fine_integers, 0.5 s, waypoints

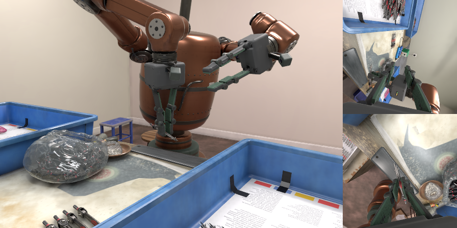R 558 -450 95, -9 8 -99, -5 -100 -7, 12. L 683 -391 242, -6 -93 -37, -3 -37 93, 36. Camera 1136 -856 289, -79 58 -21, 59 81 1
55828,-45022,9472,-30646,646,1371,1202,68334,-39142,24194,19523,-657,-430,3575

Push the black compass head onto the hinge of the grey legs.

55708,-42560,6156,-30843,-5388,476,0,68366,-39172,24211,19524,-671,-445,3574
